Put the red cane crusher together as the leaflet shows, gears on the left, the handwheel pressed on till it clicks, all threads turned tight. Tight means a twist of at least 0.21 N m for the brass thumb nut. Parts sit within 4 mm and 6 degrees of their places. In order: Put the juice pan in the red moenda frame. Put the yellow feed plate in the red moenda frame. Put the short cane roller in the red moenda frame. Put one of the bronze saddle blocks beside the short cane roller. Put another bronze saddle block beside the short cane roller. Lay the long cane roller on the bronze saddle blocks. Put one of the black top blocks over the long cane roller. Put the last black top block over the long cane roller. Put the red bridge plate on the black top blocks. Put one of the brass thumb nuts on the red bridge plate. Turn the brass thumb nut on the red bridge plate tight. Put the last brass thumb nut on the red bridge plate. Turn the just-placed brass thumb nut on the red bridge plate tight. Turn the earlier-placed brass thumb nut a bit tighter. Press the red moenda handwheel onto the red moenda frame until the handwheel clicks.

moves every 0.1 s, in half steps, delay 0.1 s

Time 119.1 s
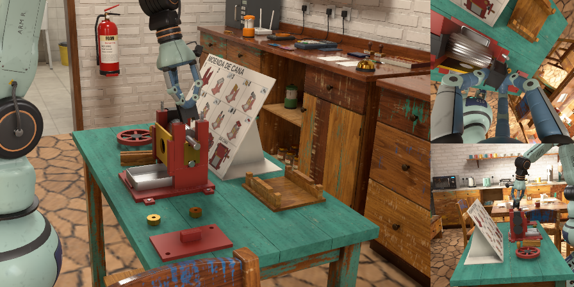C520 R482578539525595482537474411013t500468645i506504645m496504645e419482489

R511502504492500518500
R508500494499500510500
R507502485512500508500
R510506484525500513500
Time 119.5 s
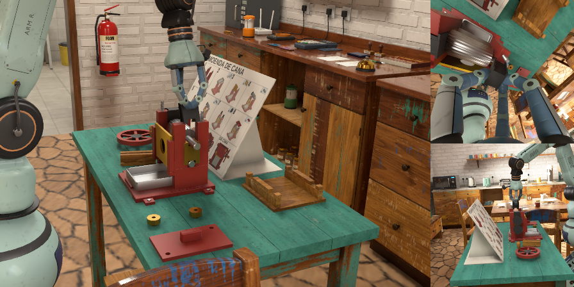C520 R484579539514597480540476412013t500468645i506504645m496504645e422483492

R511510487525500515500
R510512491519500513500t500537480
R506520494514500509500
R502526494511500506500
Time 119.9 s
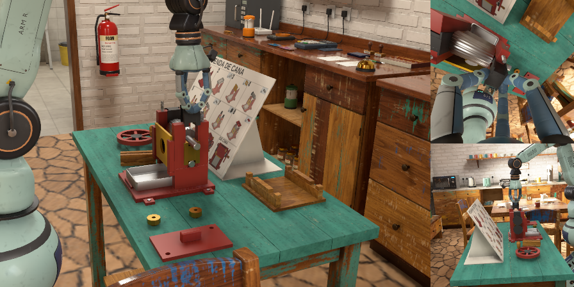C520 R486582537504600496541495409013t500468645i506504645m496504645e422483490

R501528496
R501526498
R501524498
R501520498
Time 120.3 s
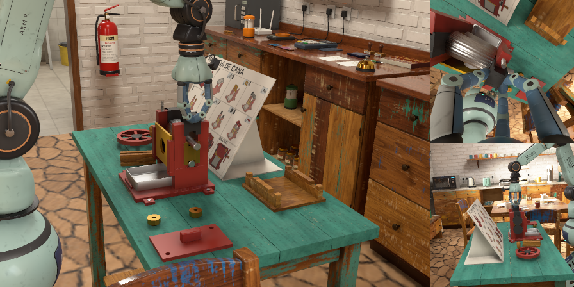C520 R486588536502600500542499409013t500468645i506504645m496504645e424484491

R501514498
R501510498
R501506498
hold
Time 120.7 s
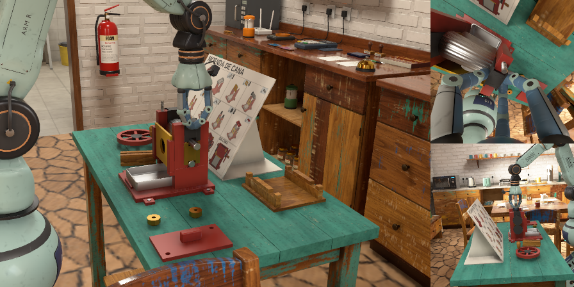C520 R486591536502600500542499409013t500468645i506504645m496504645e425484491

hold
hold
Rt500519493i473484476m526483475
Rt500492500i505502500m494502499
Rt500489500i512507502m487506502
